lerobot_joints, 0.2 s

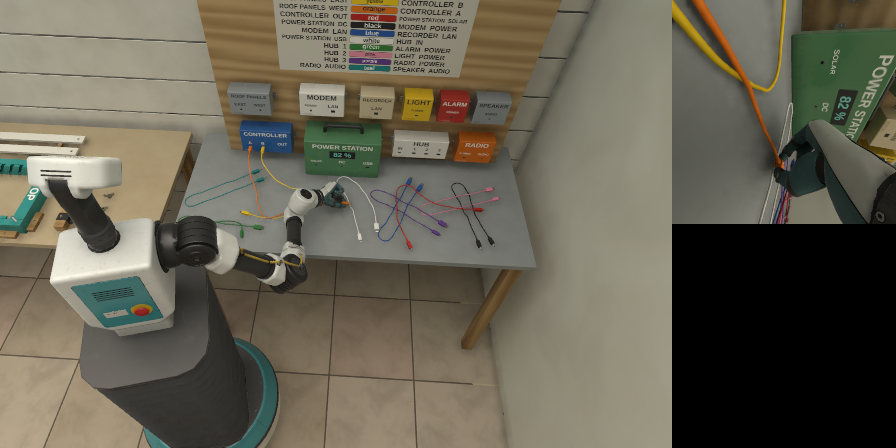R joints 1 38 77 -23 -50 18, 408 -643 839, -17 -76 -63, 97 -24 3, 0, tips 14 36 123, 16 57 124, 6 44 63, -10 42 57, -22 41 51. Torso joints 373. Base. Camera -664 -374 2168, 59 -13 -80, -20 -98 1
{"j1.pos": 0.5, "j2.pos": 37.8, "j3.pos": 76.6, "j4.pos": -23.1, "j5.pos": -50.1, "j6.pos": 17.7, "grip.pos": 0, "thumb_x.pos": 14.4, "thumb_y.pos": 35.5, "thumb_z.pos": 123.3, "index_x.pos": 16.3, "index_y.pos": 57.3, "index_z.pos": 124.2, "middle_x.pos": 6.4, "middle_y.pos": 44.3, "middle_z.pos": 63.4, "ring_x.pos": -9.7, "ring_y.pos": 41.5, "ring_z.pos": 56.7, "little_x.pos": -21.7, "little_y.pos": 41.1, "little_z.pos": 51.2, "t1.pos": 372.6, "forward.pos": 0.0, "left.pos": 0.0, "turn_left.pos": 0.0}

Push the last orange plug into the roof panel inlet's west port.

{"j1.pos": -0.4, "j2.pos": 40.4, "j3.pos": 78.7, "j4.pos": -19.9, "j5.pos": -51.5, "j6.pos": 17.0, "grip.pos": 1, "thumb_x.pos": 15.4, "thumb_y.pos": 39.5, "thumb_z.pos": 122.3, "index_x.pos": 16.3, "index_y.pos": 53.3, "index_z.pos": 123.2, "middle_x.pos": 6.4, "middle_y.pos": 45.0, "middle_z.pos": 63.0, "ring_x.pos": -10.7, "ring_y.pos": 42.5, "ring_z.pos": 55.7, "little_x.pos": -21.4, "little_y.pos": 41.2, "little_z.pos": 50.8, "t1.pos": 372.7, "forward.pos": -0.1, "left.pos": -0.2, "turn_left.pos": 0.0}
